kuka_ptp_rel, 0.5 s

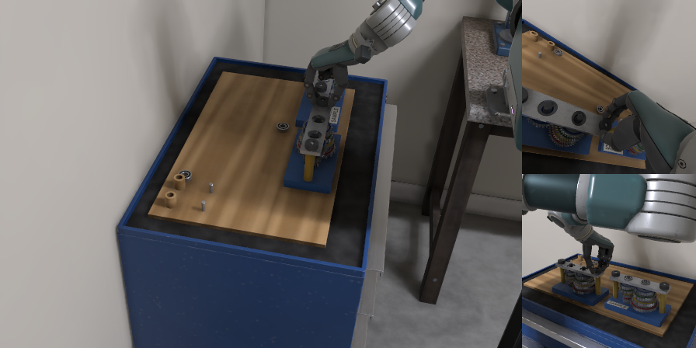R joints 74 71 -93 140 33 -81 90, 420 -202 124, 3 -1 -100, 97 -23 3, 20, tips 15 29 124, 24 65 125, 6 64 125, -10 43 56, -22 41 51. Torso joints 862. Base. Camera 334 950 831, 14 -77 -62, -98 -21 3

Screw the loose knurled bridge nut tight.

PTP_REL {A1 2.58, A2 9.53, A3 -0.38, A4 -9.02, A5 29.57, A6 33.81, A7 -62.99}
GRIP(27.6)
SET_thumb({thumb_x 0.3, thumb_y -3.5, thumb_z 0.1})
SET_index({index_x 0.2, index_y 3.2, index_z 0.2})
SET_middle({middle_x -0.1, middle_y 3.8, middle_z 0.2})
